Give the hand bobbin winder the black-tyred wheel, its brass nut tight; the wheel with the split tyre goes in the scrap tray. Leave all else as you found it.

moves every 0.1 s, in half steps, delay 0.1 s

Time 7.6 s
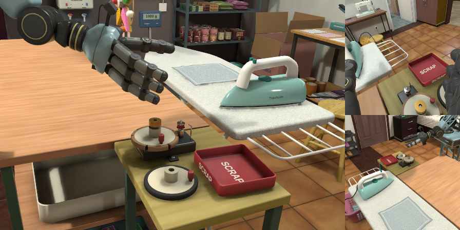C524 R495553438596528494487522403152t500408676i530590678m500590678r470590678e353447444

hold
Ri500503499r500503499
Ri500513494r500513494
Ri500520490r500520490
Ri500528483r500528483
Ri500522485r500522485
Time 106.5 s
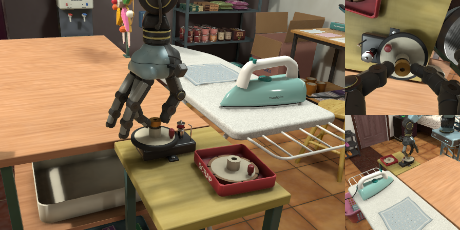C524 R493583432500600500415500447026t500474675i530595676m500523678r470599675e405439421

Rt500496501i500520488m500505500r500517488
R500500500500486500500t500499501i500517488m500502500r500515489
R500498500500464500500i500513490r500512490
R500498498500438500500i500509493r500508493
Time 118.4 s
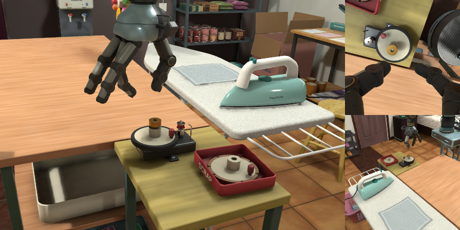C524 R485561429500600501419501442045t500465676i530617663m500534678r470616664e392429409

R479470489i500505496m500504500
R491486495i500502498
Ri500503497
Rt500499500r500501499
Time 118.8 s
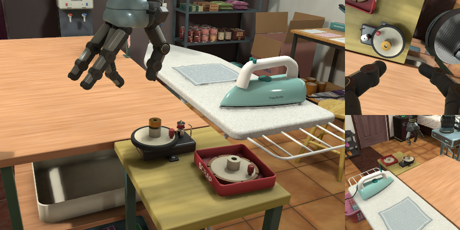C524 R482555427500600501419500442056t500459676i530623659m500539678r470624658e386425402

Ri500503497
hold
hold
hold
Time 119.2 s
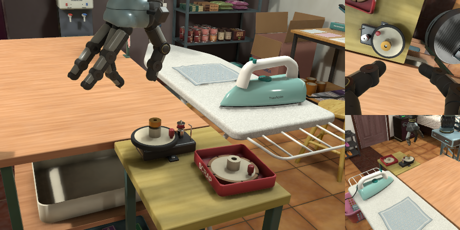C524 R482555427500600500419500442057t500459676i530622659m500539678r470624657e386425402

hold
hold
hold
hold
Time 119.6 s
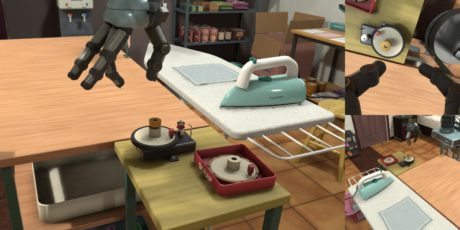C524 R482555427500600500419500442057t500459676i530622659m500539678r470624657e386425402

done
